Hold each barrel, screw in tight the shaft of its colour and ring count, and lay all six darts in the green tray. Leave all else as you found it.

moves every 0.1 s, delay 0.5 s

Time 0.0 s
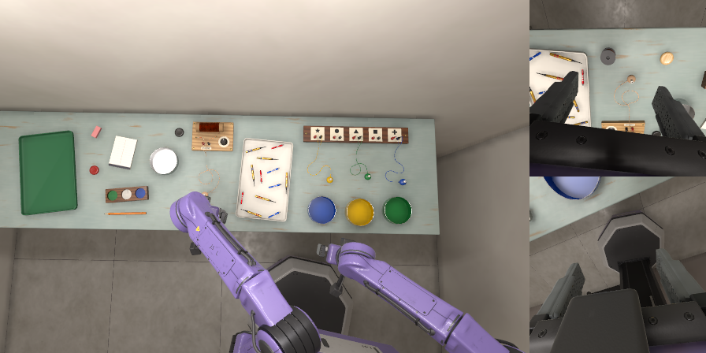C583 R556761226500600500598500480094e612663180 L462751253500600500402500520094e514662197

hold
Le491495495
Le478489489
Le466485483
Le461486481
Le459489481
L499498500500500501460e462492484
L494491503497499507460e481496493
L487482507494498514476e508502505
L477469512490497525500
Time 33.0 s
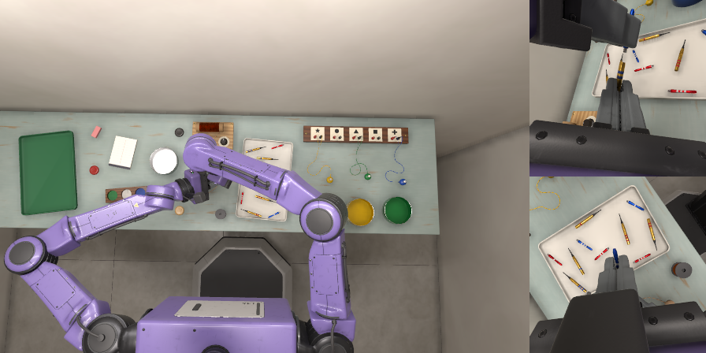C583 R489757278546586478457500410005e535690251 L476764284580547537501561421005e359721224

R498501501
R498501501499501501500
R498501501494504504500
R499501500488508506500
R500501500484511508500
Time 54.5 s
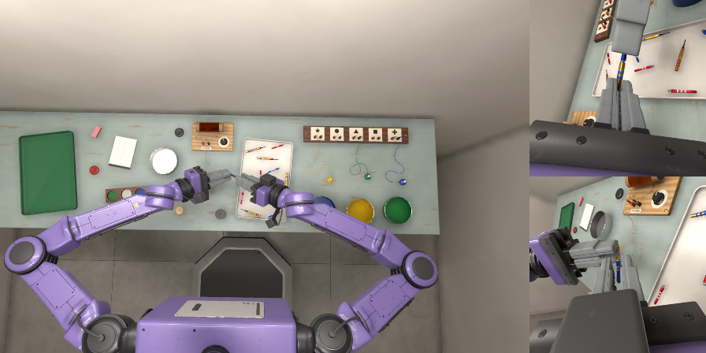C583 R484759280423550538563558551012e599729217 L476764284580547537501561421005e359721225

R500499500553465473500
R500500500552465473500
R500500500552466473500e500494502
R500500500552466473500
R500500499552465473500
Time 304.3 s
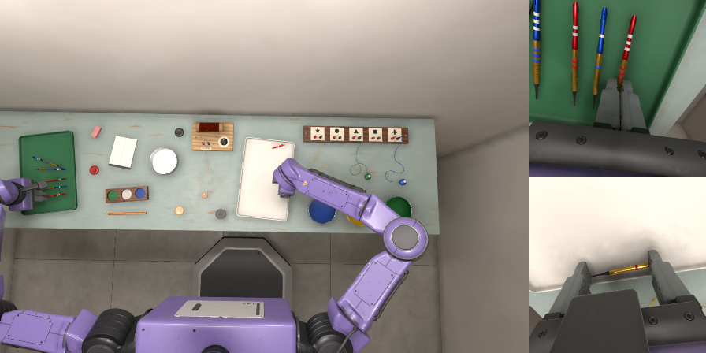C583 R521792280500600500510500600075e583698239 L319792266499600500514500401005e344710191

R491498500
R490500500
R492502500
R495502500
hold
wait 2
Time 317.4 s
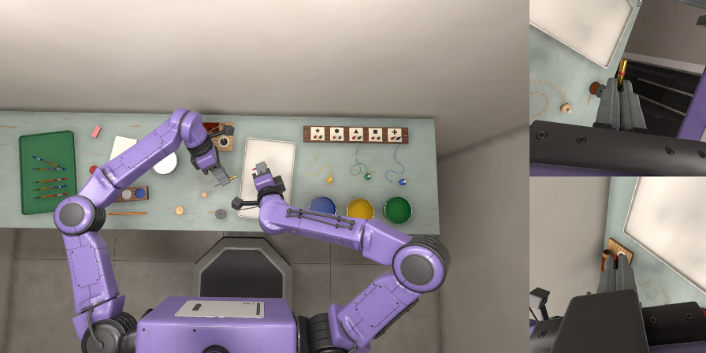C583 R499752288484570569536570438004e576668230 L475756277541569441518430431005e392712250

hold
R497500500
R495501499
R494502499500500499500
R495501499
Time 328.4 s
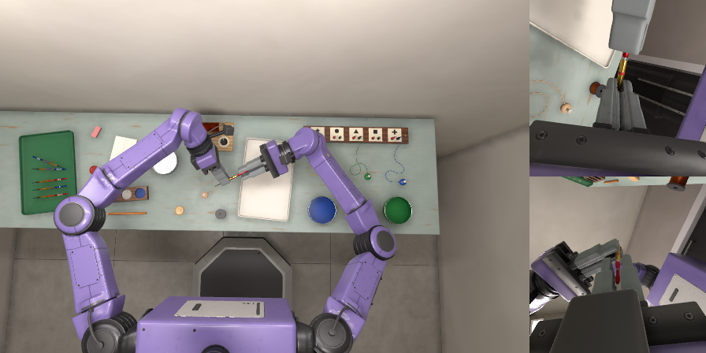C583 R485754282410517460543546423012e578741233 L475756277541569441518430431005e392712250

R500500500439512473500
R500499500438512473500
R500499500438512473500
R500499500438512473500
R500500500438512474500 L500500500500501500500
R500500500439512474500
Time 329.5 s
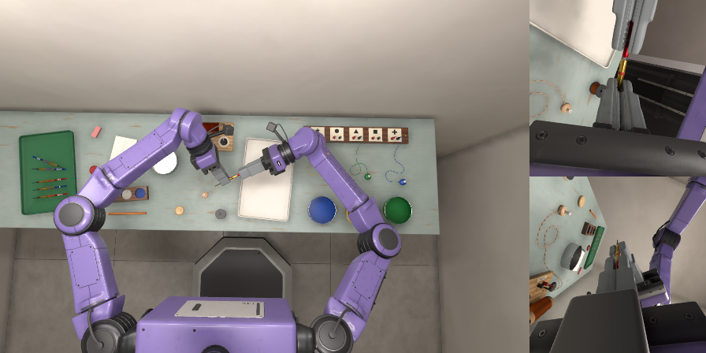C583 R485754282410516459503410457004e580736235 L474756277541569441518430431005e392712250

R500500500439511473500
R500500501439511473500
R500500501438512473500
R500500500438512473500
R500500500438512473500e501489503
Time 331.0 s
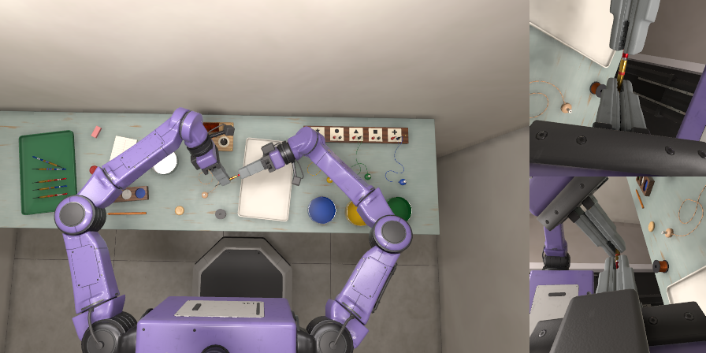C583 R485754282410517459507597525004e581718240 L475757277541569441518430431005e392712250

hold
hold
R500499500523496510510
R500499500545492520508
R500500500559489526500
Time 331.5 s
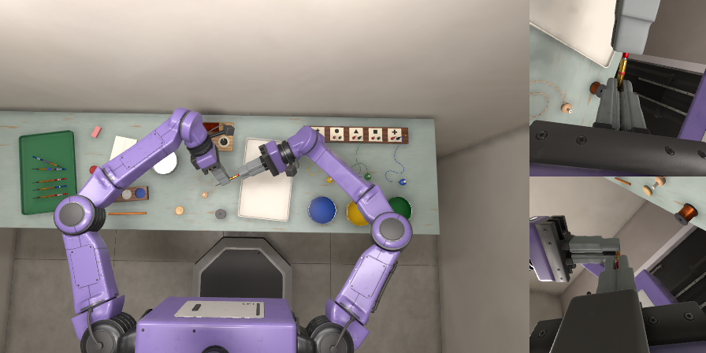C583 R485754282410517459537580452004e580714242 L475757277541569441518430431005e392711250

R501500500561489527500
R500500500562489527500
R500500499562489527500
R500500500562489527500
R500500500561489526500
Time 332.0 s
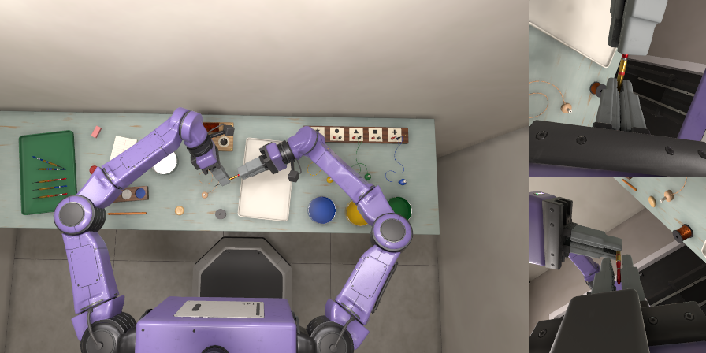C583 R485754282410517459528593476013e580715241 L474757277541569441518430431005e392711250

R500499500562489526500
R500499500562489527500
R500500500562488527500
R500500500561488527500e499516495
R500500500562489526500
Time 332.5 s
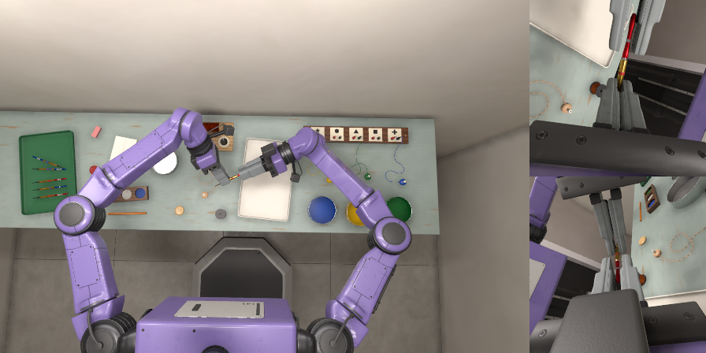C583 R485754282410516460478562575012e582722239 L475757277541569441518430431005e392711250

R500500500562489527500
R500499500562489527500
R500500499561488527500
R499500500561489527500
R499500500562489527500
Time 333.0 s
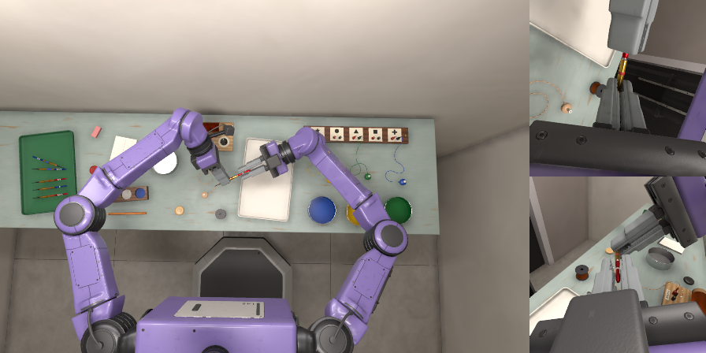C583 R485754282410516460457458580012e581728237 L475757277541569441518430431005e392711250

R500500500562489527500
R500500499562489527500
R500500500561489526500
R500500500561489526500
R500500500562488527500
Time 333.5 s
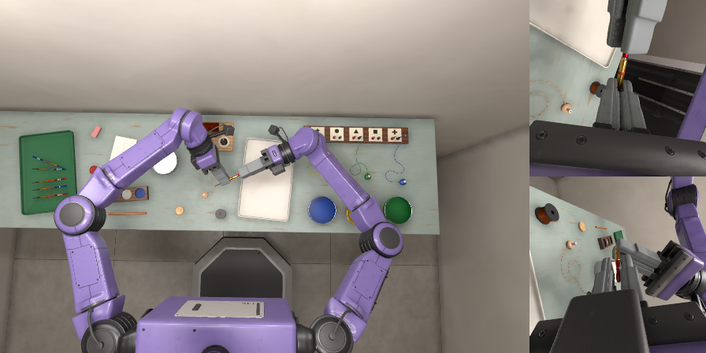C583 R485754282410516459485401494012e580734235 L475757277541569441518430431005e392712250

R500500499562488527500
R500500500562488527500
R500500500558489525500
R500500500539493517500
R500499500518497508500
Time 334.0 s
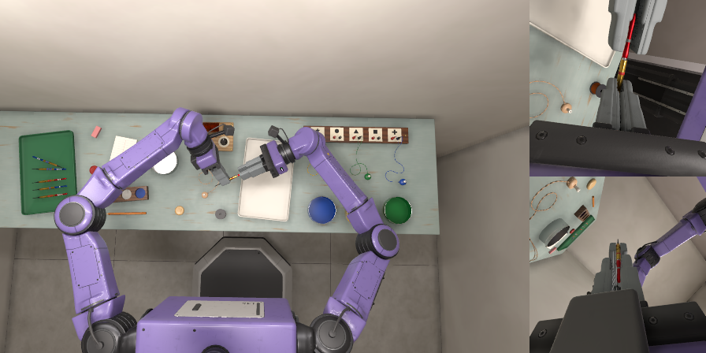C583 R485754282410517460530456415012e579738234 L475757277541569441518430431005e392712250

hold
hold
hold
R500500500477504490488
R500500500455508480500
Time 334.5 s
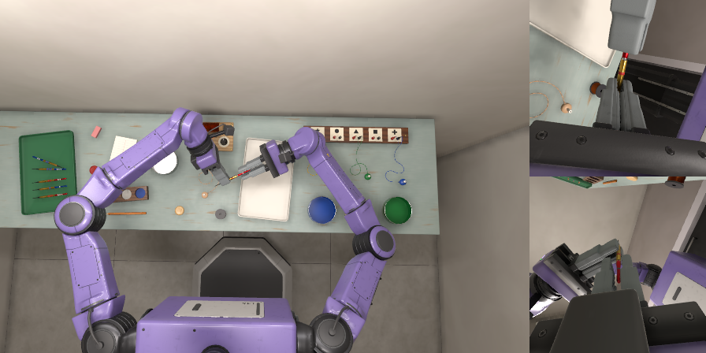C583 R485754282410517460544545422012e578741233 L475757277541569441518430431005e392712250

R500500500441511474500
R500500500439512473500
R500500500438512473500
R500500500438512473500
R500500500438512473500
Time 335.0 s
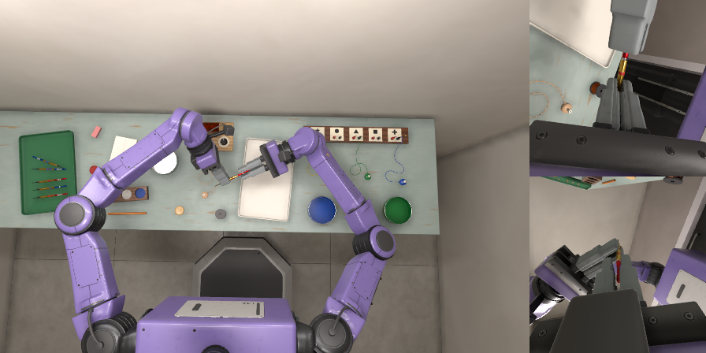C583 R485754282410517459544530415004e578741233 L475757277541569441518430431005e392712250

R500500500439511473500
R500500500439511474500e502494502
R500500500439512473500
R500500500438512473500
R500499500438511473500
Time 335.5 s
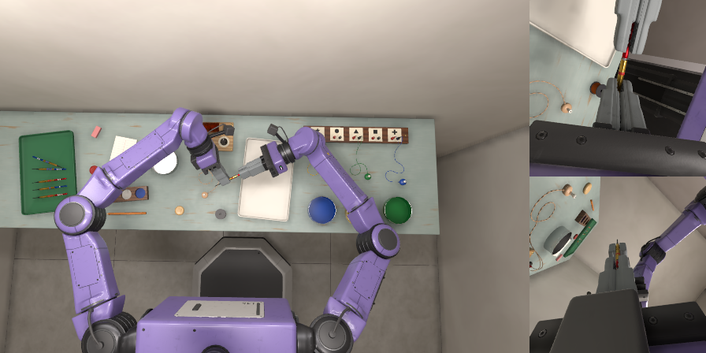C583 R485754282410516459518429432004e579737234 L474757277541569441518430431005e392712250

R500500500438511473500
R500500500439511473500
R500500500439512473500
R500500500438512473500
R500500500438512473500
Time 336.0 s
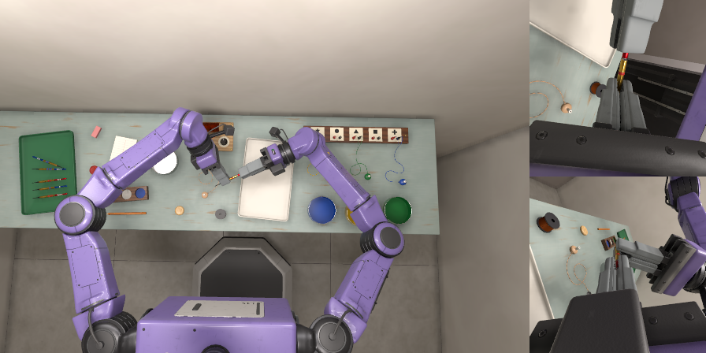C583 R485754282410516460472408526004e581733235 L475757277541569441518430431005e392712250

R500500500438511473500
R500500500439511473500
R500500500439511473500e499490503
R500500500439512473500
R500500500438512473500
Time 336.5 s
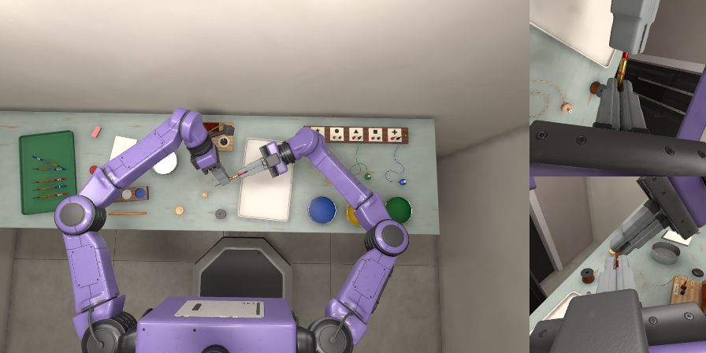C583 R485754282410516460458491590004e582728237 L475757277541569441518430431005e392712250

R500500500438512473500
R500500500438512474500
R500500500439512474500
R500500500442511475500
R500500500461507483500
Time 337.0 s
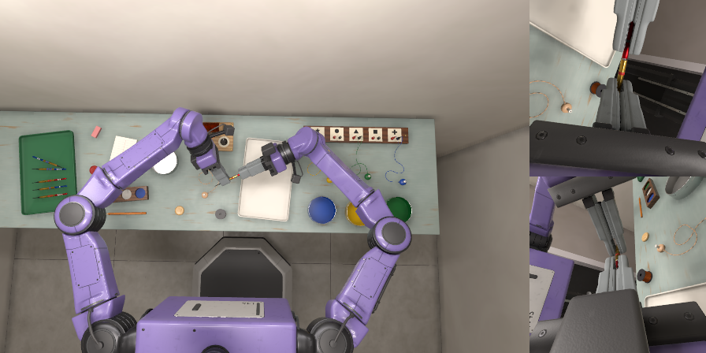C583 R485754282410517460492584553004e582722239 L474757277541569441518430431005e392711250

R500500500482503492500
hold
hold
hold
R500500500523496510510
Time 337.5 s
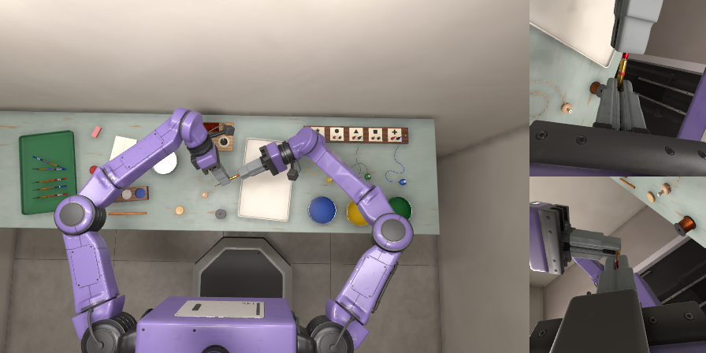C583 R485754282410517460534585459004e581715241 L475757277541569441518430431005e392712250

R500500500545492519508
R500500500559489526500
R500499500561489527500
R500500500562489527500
R500500500562489527500
R500500500562489527500
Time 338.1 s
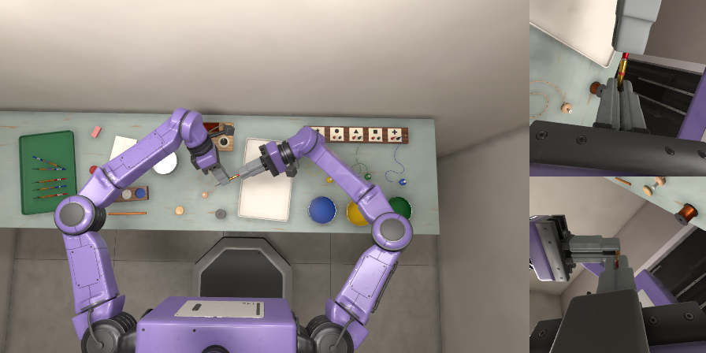C583 R485754282410517459534585459006e580714241 L475757277541569441518430431005e392712250

R500499500562489526500
R500499500562489526500
R500500500562488526500e499516496
R500500500561488527500
R500500500561488527500
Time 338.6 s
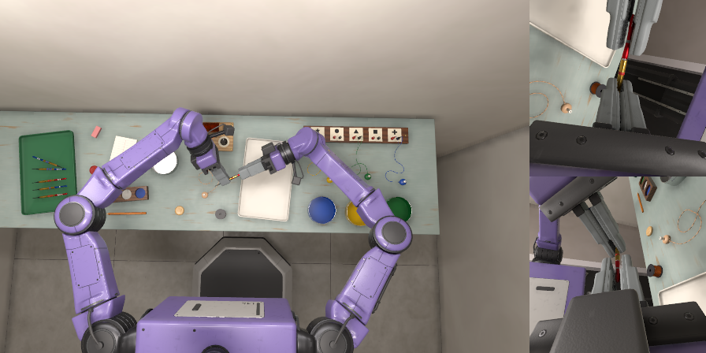C583 R485754282410517460491584554012e582721239 L475757277541569441518430431005e392712250

R500500500562489527500
R500500500562489527500
R500500499562489527500
R500500500561489527500
R499500500561489527500
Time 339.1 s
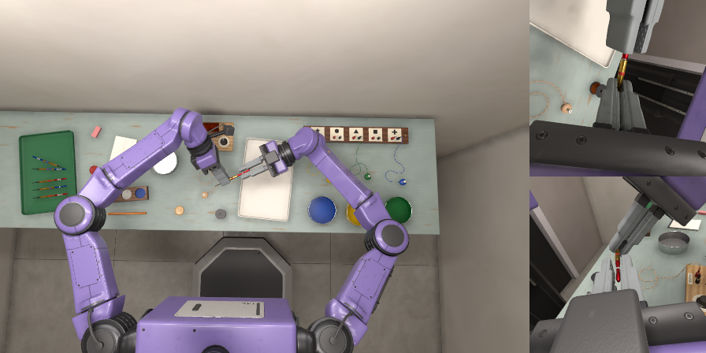C583 R485754282410517460458489590012e581728237 L475757277541569441518430431005e392712250

R499500500562489527500
R500500499562488526500
R500500499562488526500
R500499500562489527500
R500500500561489527500
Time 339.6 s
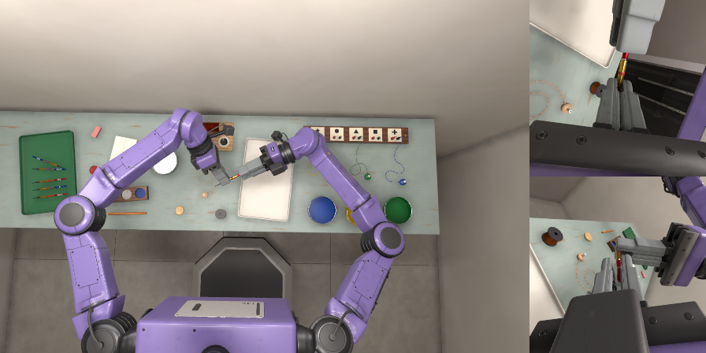C583 R485754282410516460472407524012e581733235 L475757277541569441518430431005e392712250

R500500500561488527500
R500500500562488527500
R500500500562488527500
R500500500558489525500
R500500500539493517500
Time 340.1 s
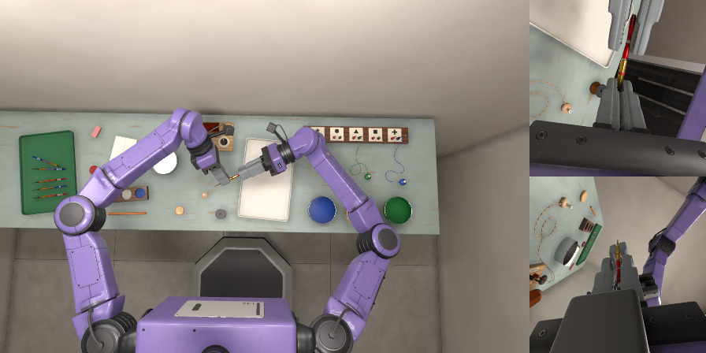C583 R485754282410517459518430431012e580737234 L475757277541569441518430431005e392712250

R500499500518497508500
hold
hold
R500500500
R500500500488502495488
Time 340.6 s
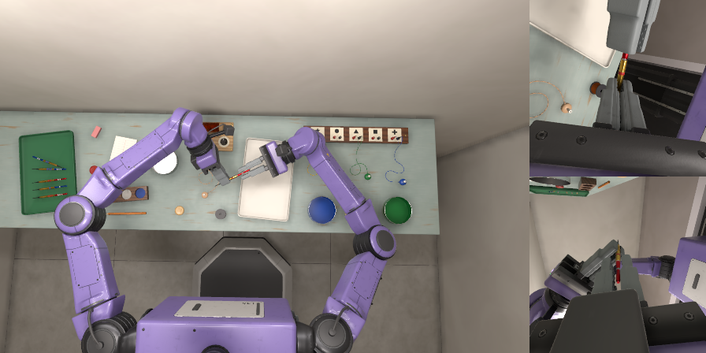C583 R485754282410517459544531416012e578741233 L475757277541569441518430431005e392712250

R500500500466506485500
R500500500448510477500
R500500500440511474500
R500500500439512474500
R500500500438512473500
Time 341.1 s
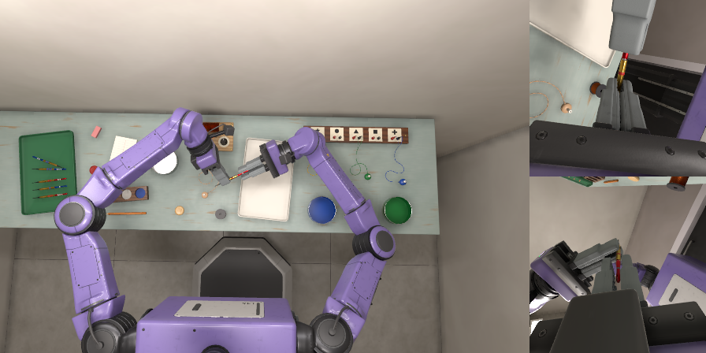C583 R485754282410517459543547423012e578741233 L475757277541569441518430431005e392712250

R500500500438512473500e502495502
R500500500438511473500
R500500500439511473500
R500500500439512473500
R500500500439512473500
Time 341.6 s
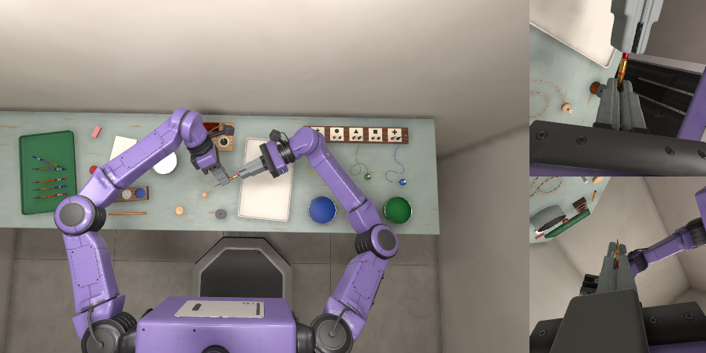C583 R485754282410516459530456416004e579739234 L474757277541569441518430431005e392712250

R500500500438512473500
R500500500438511473500
R500500500438511473500
R500500500439511473500
R500500500439512473500
